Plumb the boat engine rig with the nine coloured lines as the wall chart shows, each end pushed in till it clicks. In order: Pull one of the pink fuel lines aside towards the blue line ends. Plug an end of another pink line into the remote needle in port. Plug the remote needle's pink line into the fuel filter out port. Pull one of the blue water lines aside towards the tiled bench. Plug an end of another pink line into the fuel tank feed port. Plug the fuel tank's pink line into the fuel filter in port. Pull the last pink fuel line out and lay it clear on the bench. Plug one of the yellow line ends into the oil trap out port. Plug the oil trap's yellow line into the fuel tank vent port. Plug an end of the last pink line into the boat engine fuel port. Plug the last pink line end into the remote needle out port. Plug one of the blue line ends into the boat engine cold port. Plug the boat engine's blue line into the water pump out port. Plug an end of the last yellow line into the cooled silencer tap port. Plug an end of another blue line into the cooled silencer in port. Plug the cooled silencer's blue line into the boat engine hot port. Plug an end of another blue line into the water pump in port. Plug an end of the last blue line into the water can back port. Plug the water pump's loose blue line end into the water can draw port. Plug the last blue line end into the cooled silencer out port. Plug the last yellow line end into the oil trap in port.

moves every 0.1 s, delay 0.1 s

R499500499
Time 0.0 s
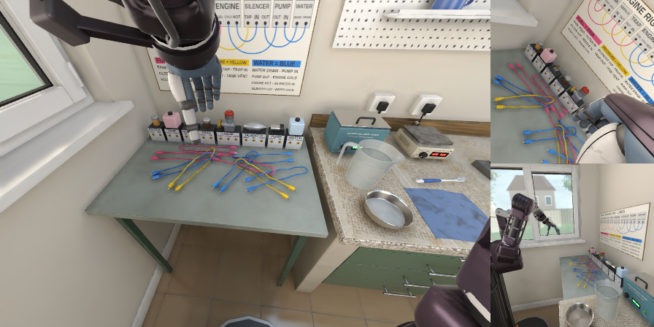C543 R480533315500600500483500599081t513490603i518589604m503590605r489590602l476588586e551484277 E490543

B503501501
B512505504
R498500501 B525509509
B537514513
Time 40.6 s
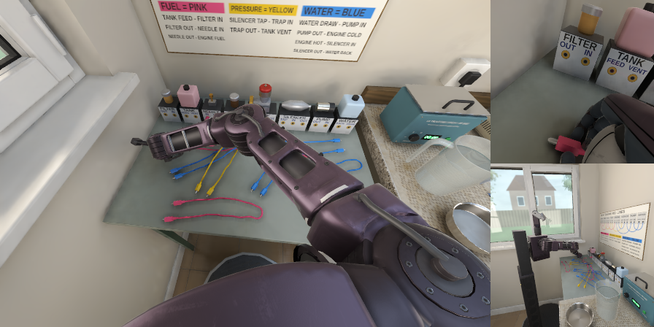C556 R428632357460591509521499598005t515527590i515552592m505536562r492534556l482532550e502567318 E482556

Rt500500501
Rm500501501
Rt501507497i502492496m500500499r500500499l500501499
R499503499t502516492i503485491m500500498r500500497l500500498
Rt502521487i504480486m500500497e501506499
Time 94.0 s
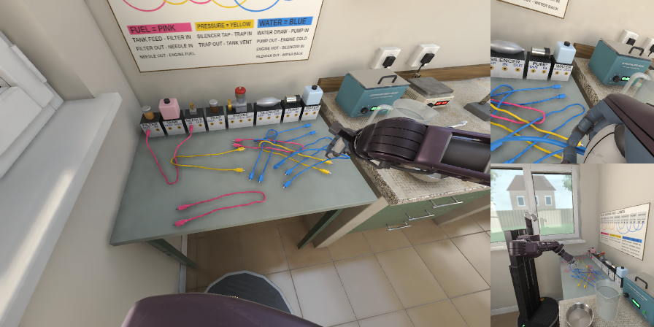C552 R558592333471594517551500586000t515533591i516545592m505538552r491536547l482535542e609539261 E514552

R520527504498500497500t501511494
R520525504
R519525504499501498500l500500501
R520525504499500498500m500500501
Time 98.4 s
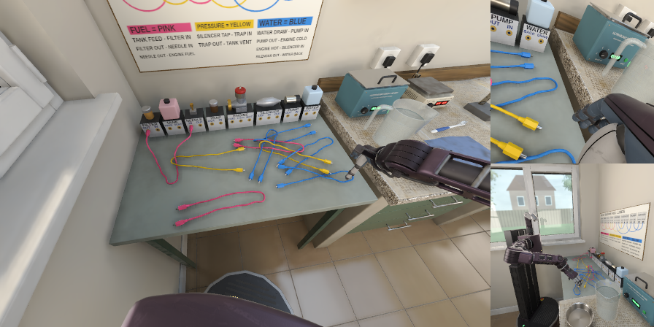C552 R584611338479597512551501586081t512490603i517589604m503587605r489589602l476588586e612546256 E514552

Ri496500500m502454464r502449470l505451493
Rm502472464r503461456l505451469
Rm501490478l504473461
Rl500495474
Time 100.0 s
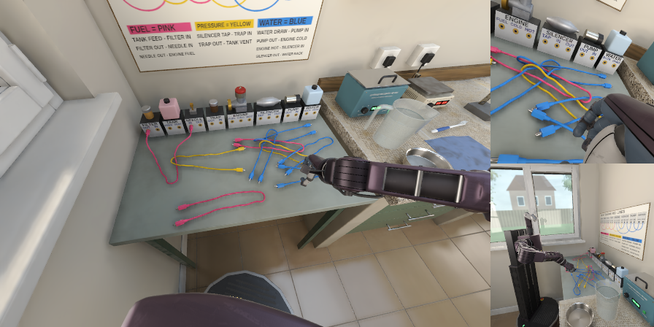C552 R541614330471596506521500598015t514519591i514558592m505536562r492534555l482533550e604550272 E514552

R435500487501487503500t500504500i500497500e471507533
R435501487500487503500t500498498i501495498e467509533
R437500489500487503500t500496500i500499500e464510531
R439501489500487502500t500502500e462509529
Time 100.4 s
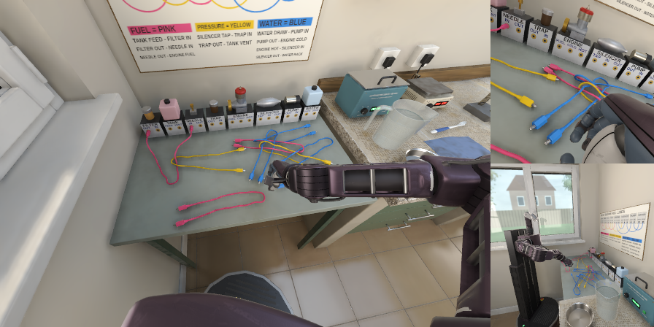C552 R511615324466594500500500600007t514524590i515551591m505536562r492534555l482533550e588555288 E514552

R443502489500488502500t500503501i500501501e463510525
R448504490500489502500t500504500e463510521
R452506491500490502500t501507496i502492496m500501499r500500499l500500499e466511517
R456506492500491502500t500501500i499500500m500501500r499500500l501500500e468510514
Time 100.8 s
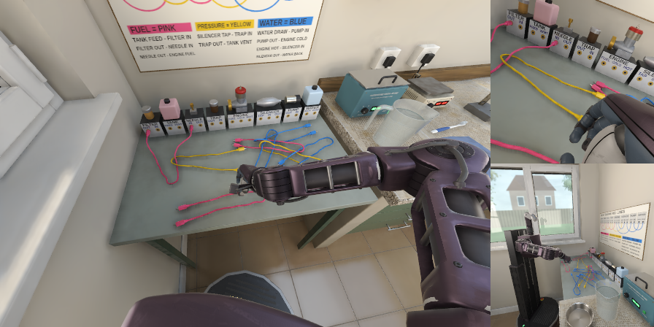C552 R492615320465593495486501599005t514526591i515552592m505536562r492534555l482533550e577558296 E514552

R459507492500492502500i499502501e469509512
R461507493500492502500m500500501
R462507493500492502500
R462507493500492502500
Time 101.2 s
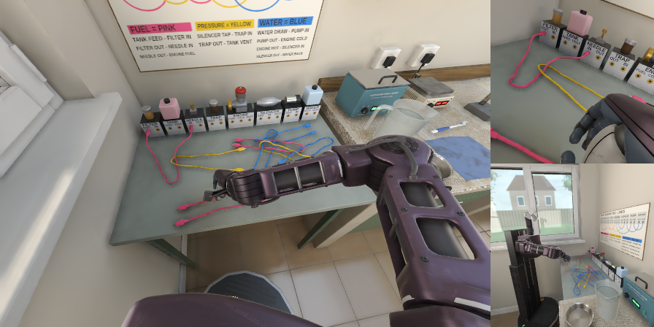C552 R475618317463592490474500597004t515527591i515551592m505537562r491534555l483533550e564561301 E514552

R462507492500492502500
R461507492499492501500e469513503
R467506494499493501500e475517500
R481503496e487514498
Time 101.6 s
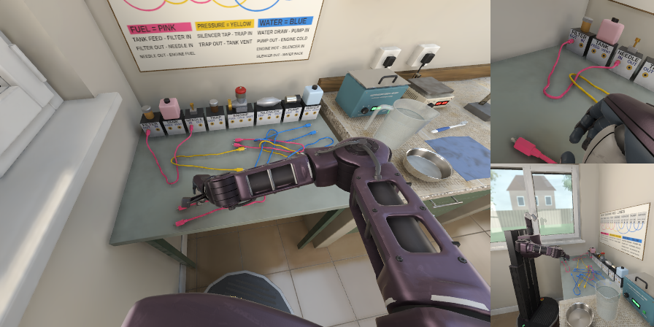C552 R460621314463592485463500593005t514527591i515552592m505537562r491534555l482533550e551565303 E514552

R494501498e496506499
hold
hold
hold
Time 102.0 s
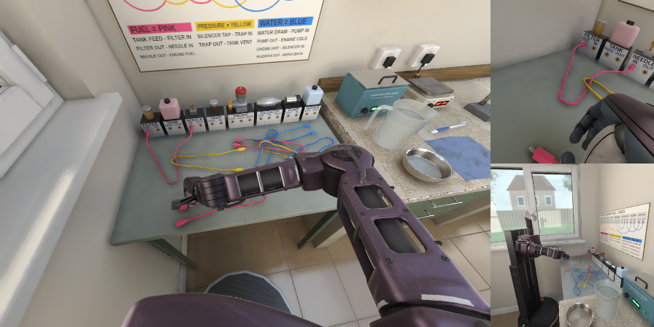C552 R455622313463591483460500592005t514527591i515552592m505537562r491534555l482533550e548569303 E514552

hold
hold
R500501500
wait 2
R500500499
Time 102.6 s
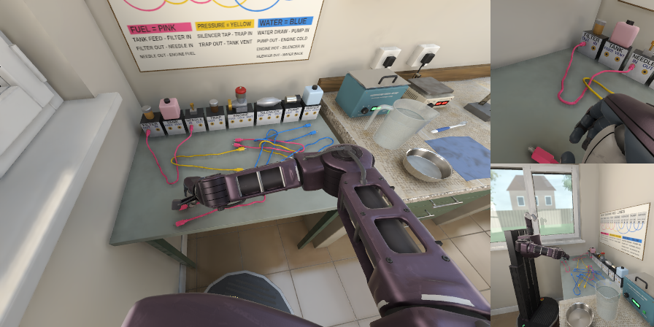C552 R456622313463591483460500592005t514527591i515552592m505537562r491534555l482533550e548569303 E514552

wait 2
R494507497500502500500e495515496
R488515493501505500500e489531491
R487520492501505500500e487537488
R490520494500504500500e491534487
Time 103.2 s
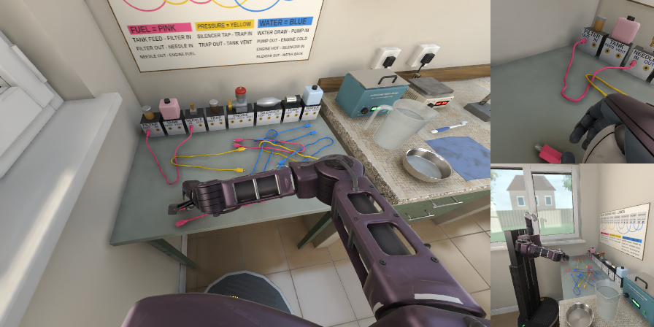C552 R452627312462591486465500594005t514527591i515552592m505537562r491534555l482533550e545578300 E514552

R495518496500502500500e495527488
R498514498e498520490
R499509499
hold
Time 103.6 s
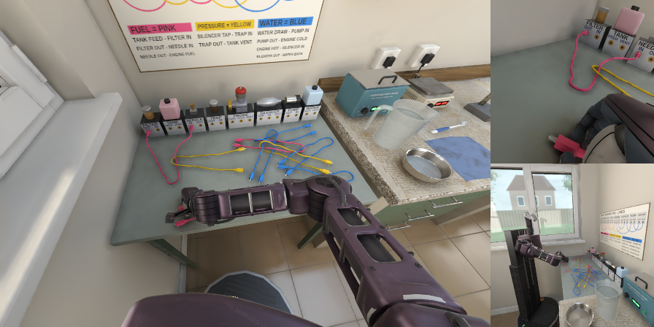C552 R451633311461591486466500594005t515527590i515552592m505537562r491534555l482533550e544586296 E514552

hold
Rt500507497i501494497m500500499r500500499l500500499
R500503500t502516492i503486492m500500497r500500498l500500498e500506497
Rt503522487i504480487r500500497e501508496
Rt503522487i504481487m500500497l501500498
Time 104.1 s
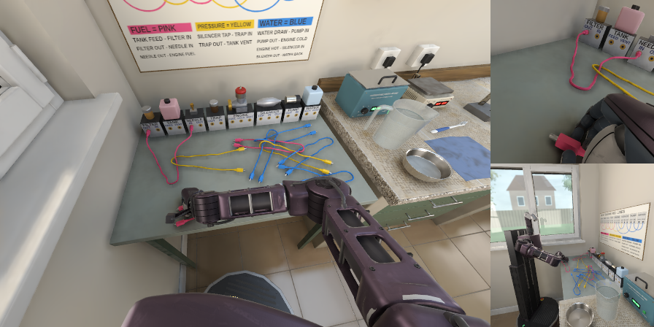C552 R451633311462591486466500594001t515529589i515550590m505537560r491534554l482533549e544588295 E514552

Rt503521488i504482489m500500497r500500498l501500498
Rr500500498
Rm500500497r500500498l500500498
Ri504482488r500500498
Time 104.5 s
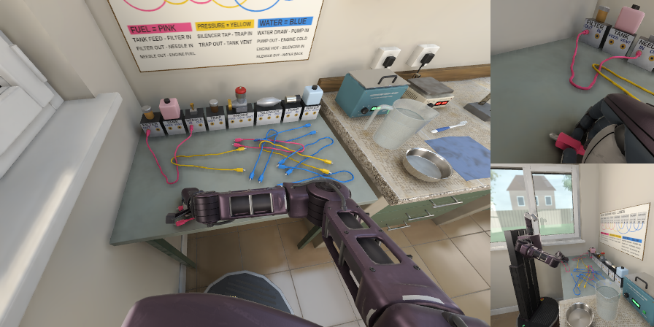C552 R451633311461591486466500594001t515530589i515550590m505537557r491534552l483533547e544588295 E514552

hold
Rm500500498r500501498l500501498
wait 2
R500500501m500501499r500501498l500501499
R500497501e500501499
R499491501e500503498
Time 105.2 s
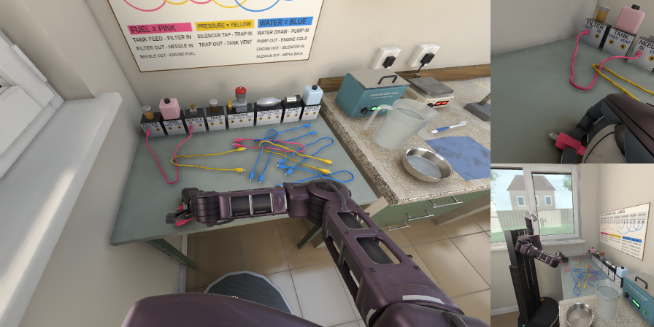C552 R451633311462591486466500594001t515530589i515550590m505538553r492535548l482534543e544588295 E514552

R499483499t502517489i503484490r500501499l500501499e500505497
R500476499t501513493i502488494m500500499e500502499
R500471499t501509496i501492497e500493504
R499473500i500492496e499483509
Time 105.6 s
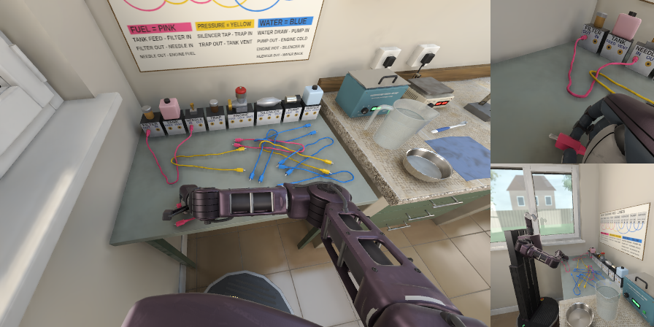C552 R451627311462591486466500594001t514530590i517550591m505538553r492536547l481535542e544590294 E514552

R499484500t503509495e499485508
hold
R500499499
hold
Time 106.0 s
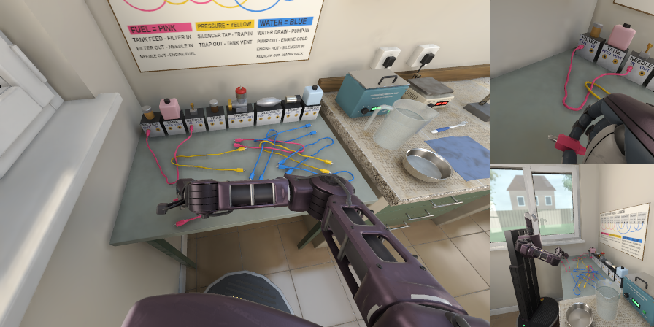C552 R451620311462591486466500594002t514529590i517550591m505538552r492536547l481536542e544585297 E514552

hold
R499490500
R499478500
R499479499
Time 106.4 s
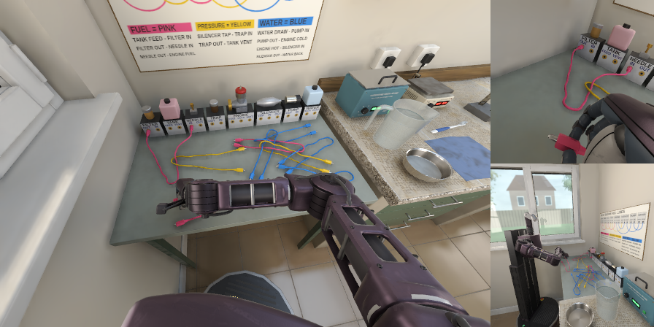C552 R451617311462591486466500594002t514529590i517550591m505538552r492536547l481536542e544583298 E514552

hold
R500498499
hold
hold
B501500502
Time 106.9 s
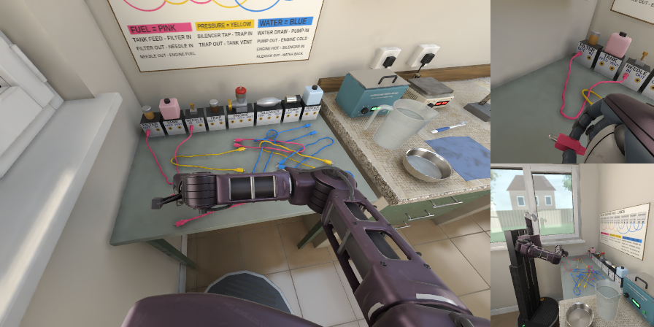C552 R451613311462591486466500594002t514529590i517550591m505538552r492536547l481536542e544581299 E514552

Rt503510494m500500501 B505499510
B512498523
B520498537
B527498549
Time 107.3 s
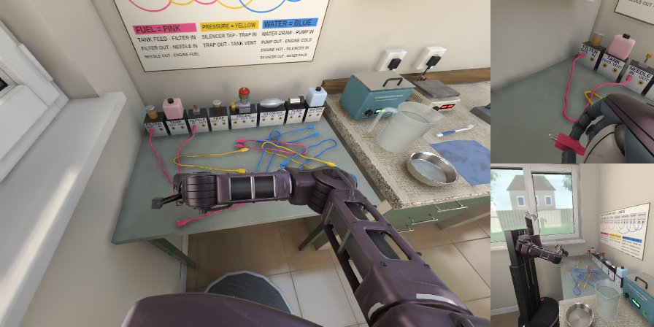C552 R451613311462591487466500594002t515529590i517550591m505538553r492536547l481536542e543581302 E514552

B532497559
B535496566
B538497573
B540497575
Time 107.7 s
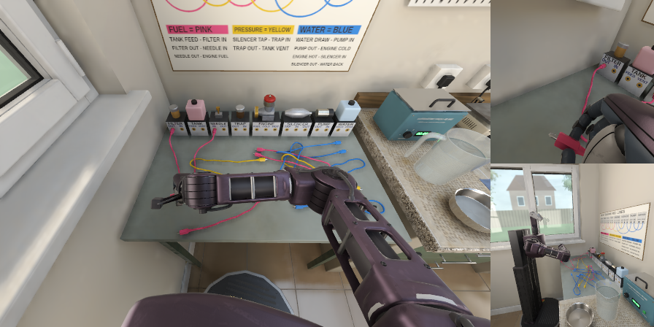C552 R451613311462591486466500594002t516529590i517550591m505538553r492536547l481536542e542581302 E514552

B541497576
B540497574
B537497569
B532497561
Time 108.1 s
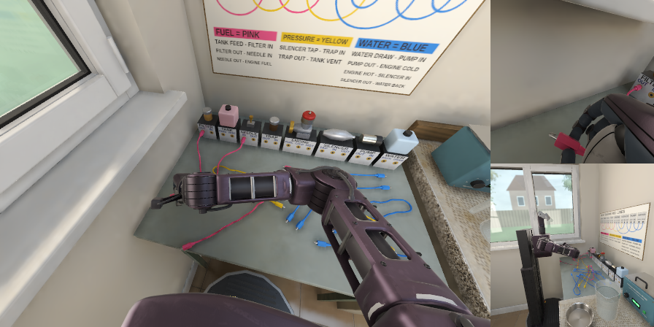C552 R451613311462591486466500594002t516529590i517550591m505538553r492536547l481536542e542581301 E514552

B527497552
B522498541
B515498528
Ri500492497 B508499515
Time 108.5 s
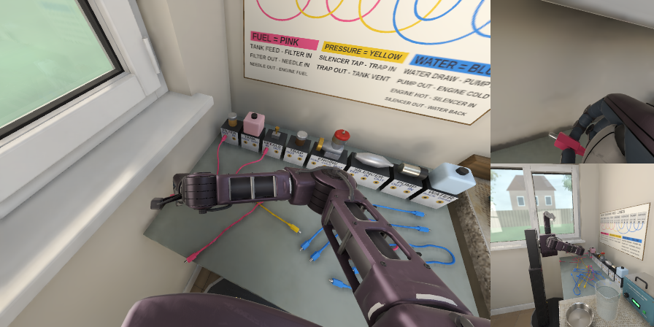C552 R451613310462591486466500594002t516529590i517550591m505538553r492536547l481536542e543581299 E514552

hold
hold
hold
hold
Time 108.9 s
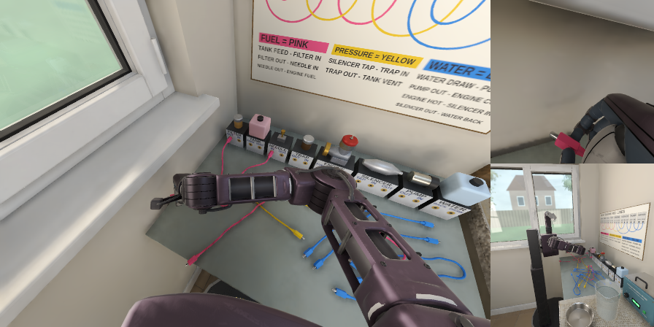C552 R451613311462591486466500594002t516530590i515550591m505538553r492536547l481536542e544581299 E514552

hold
E490503
E465510
E431520
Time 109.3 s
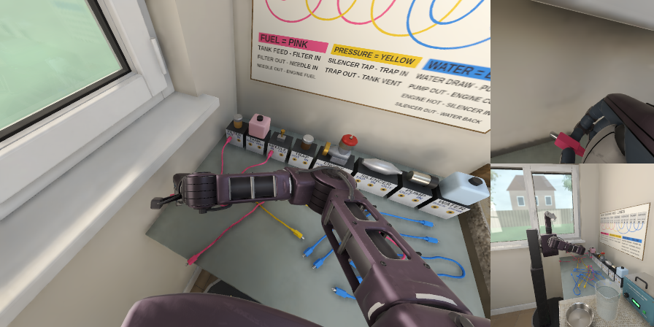C552 R450613310462591486464500593002t516530590i515550591m505538553r492536547l481536542e543581300 E513552

E403529
E392532
E402529
E431521
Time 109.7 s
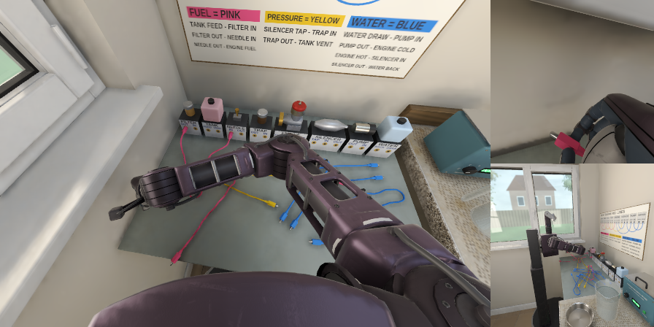C559 R424611287470591472432500573002t516530590i515550591m505538553r492536547l481536542e514579313 E491559

hold
hold
hold
hold
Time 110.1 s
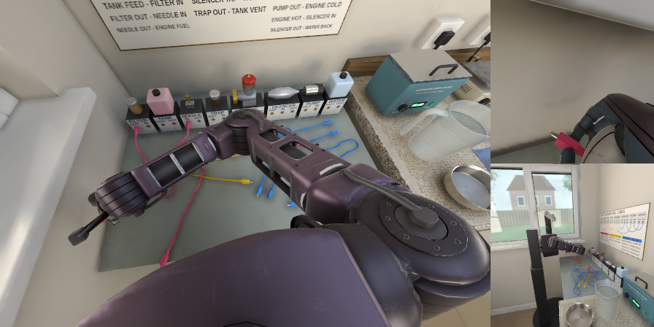C562 R416610274476591467420500560002t516530590i515550591m505538553r492536547l481536542e500578315 E481562

hold
hold
R500487504493508492500e490476505
R500474509485516484500e483452509
R500466512480521480500t501511494i502491495e483439510
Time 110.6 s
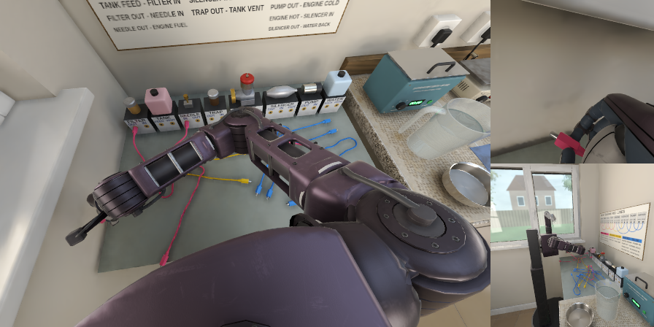C562 R416607274479591463424509564002t516530590i515550591m505538553r492536547l481536542e497570317 E481562

R501466512478521480500t501513492i502489494e489444507
R501466511477521482500t502516491i503487493e493448504
R502466511476520484500t502517489i503485491e499454504
R502467512475521486500t501513493i502489494m500500499
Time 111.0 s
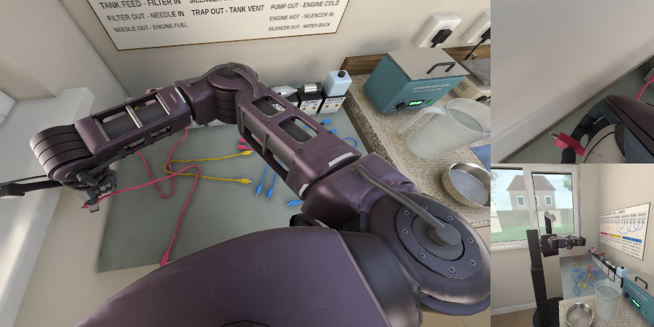C562 R417594279488580442452547574001t516530589i515550591m505538553r492536547l481536542e494549319 E481562

R503468513474522488500t501509495i502492496r500501500
R505472518475524491500
R507477524479527494500
R509485533486531498500
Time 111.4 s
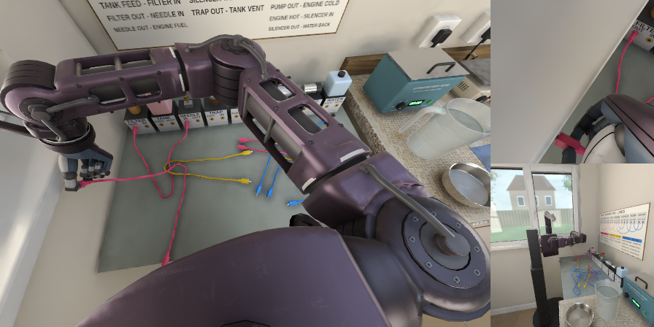C562 R418582283479561424480573565002t515530590i516551591m505538552r492537547l481536542e497547321 E481562

R510491540493533500500t500511495i501488494m500500501
R511496544498535500500t501510495i501489495e533451510
R511499545500535500500t501510495i502490495e530451507
R511500547501536500500t501512494i502489494
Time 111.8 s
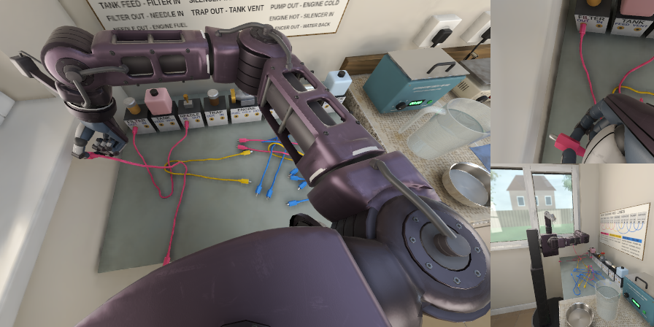C562 R420578298448552432508582557002t515530590i515550591m505538553r492537547l481536542e507541326 E481562

R510506544501535499500t501511495i502490495
R508514541503534497500t501510495
R506525535505531495500
R504531526506525493500t502513493i502488493
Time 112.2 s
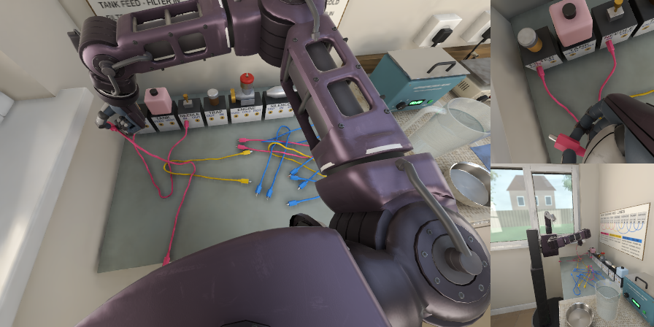C562 R423580318423554466535581547002t514530590i516550591m505538553r492537547l481536542e515532327 E481562

R503534520506521492500t502515491i502486491
R502534516505518491500t503517490i502484490
R502535514505517491500t503519488i501482489
R501534513504516491500t503517489i503484490
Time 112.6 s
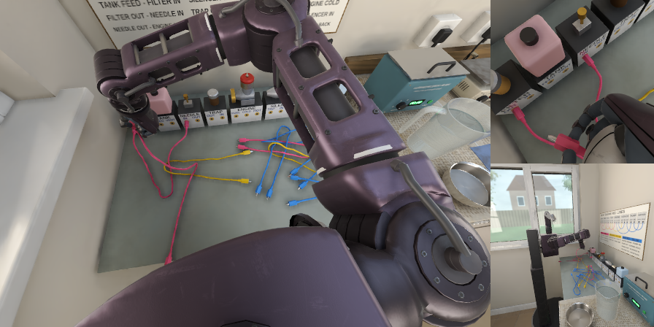C562 R425593328423563494556573539002t514530590i516550591m505538553r492537547l481536542e510534326 E481562

R501534514504515490500t502515491i503486492m500500499e476520492
R501534514503515490500t502513493i502488494e480531493
R501534514502516491500t501511493i502489494
R501535514501516491500t502514492i503487493e480539488
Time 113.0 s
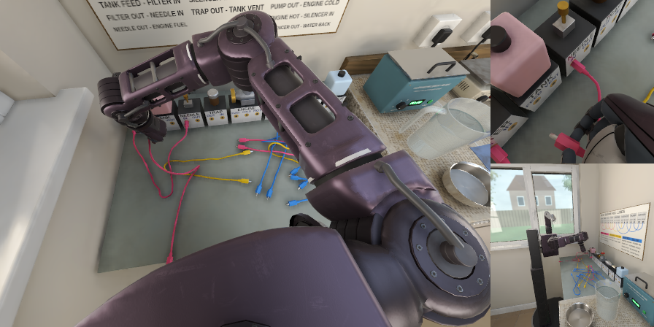C562 R426610336434573515574561527002t515530590i515550591m505538552r492537547l481536542e499547322 E481562

R501533513501515491500t502516490i503485491e481538486
R501521507501510494500t503518489i504484490m500500501
R501508502501504497500t502517489
Rt502515491i503486492
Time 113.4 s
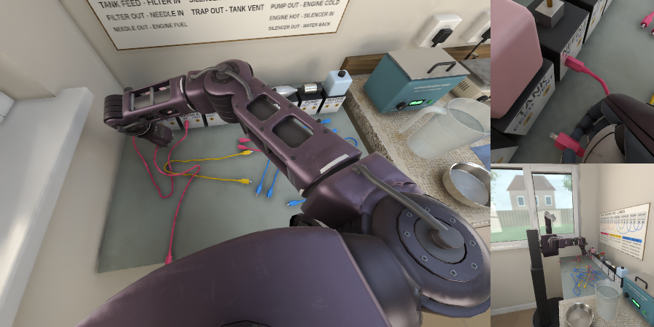C562 R427620341445579526583553514001t515530590i515550591m505538552r492537547l481536542e494555318 E481562

Rt501510495i502490495m500500499
hold
R499499499
R499499501
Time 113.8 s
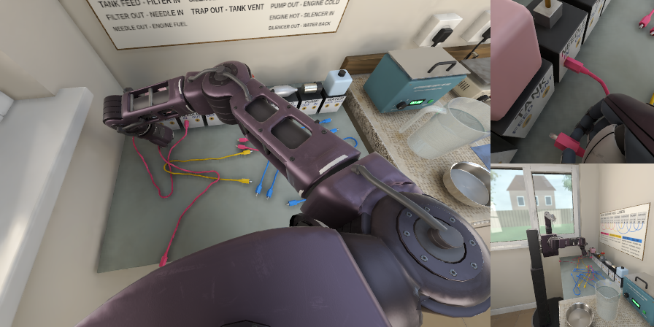C562 R427620341446580527584553514002t515530590i515550591m505538552r492537547l481536542e493556318 E481562

R498500509
R498501516
R498501517
R498500514
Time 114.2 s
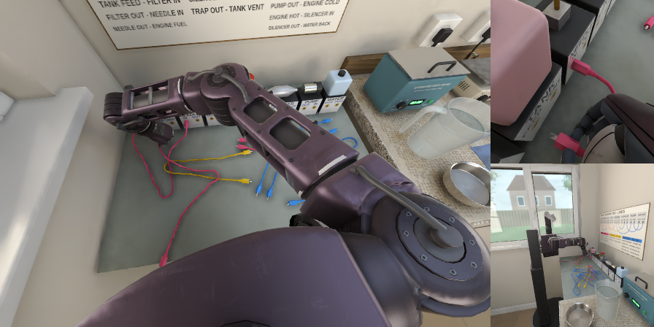C562 R426620345446580526584553514002t515530590i515550591m505538552r492537547l481536542e492557317 E481562

R498500509
R499500506500501501500
R499500505t501511494i502489494m500500501
R498500507499502500500t502514492i503487492
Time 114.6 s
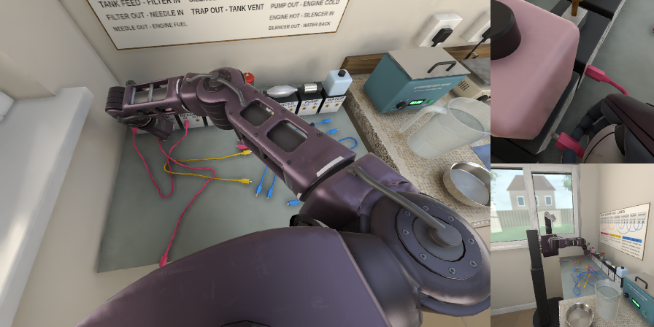C562 R425621349445579526584553513001t515530590i515550591m505538552r492537547l481536542e491557316 E481562

R498500508498503499500t502516491i503485491
R498499508t504517489i504483489
R498499509500502500500t504519488i504481487
R499499511t505520487i505479485
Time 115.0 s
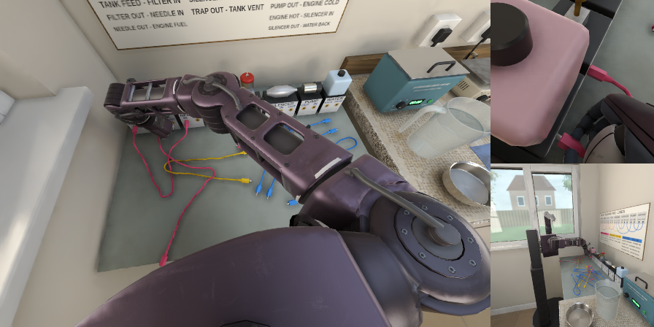C562 R425621350447580526584553509001t513531589i515551591m505538553r492537547l481536542e488558314 E481562

R499499509507504501500
R500500507513507501500
R500499506511506501500t506519488
hold
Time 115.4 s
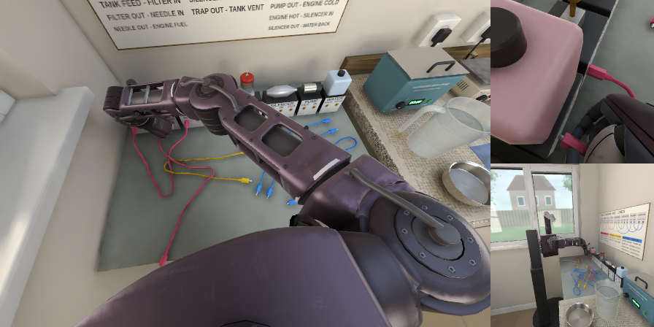C562 R424621351448577537584553509000t512532588i515551591m505538553r492537547l481536542e488558314 E481562

hold
hold
R502498504
R504497502500500500500
